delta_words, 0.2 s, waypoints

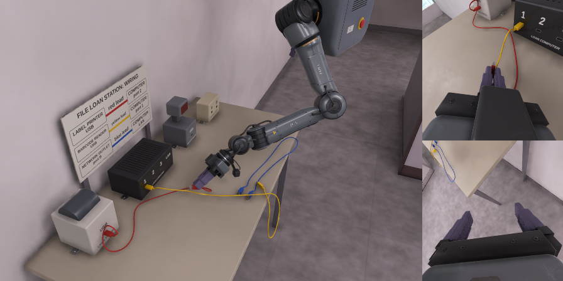R 468 701 1790, -38 78 -49, -50 27 82, 94. L -49 865 946, -72 53 -45, -30 35 89, 8. Base. Camera 1708, 0 58 82, 100 0 0

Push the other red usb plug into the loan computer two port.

R right 0 L left 16 up 3 away 7 tipnear 8 cw 4 close 8 B500500500
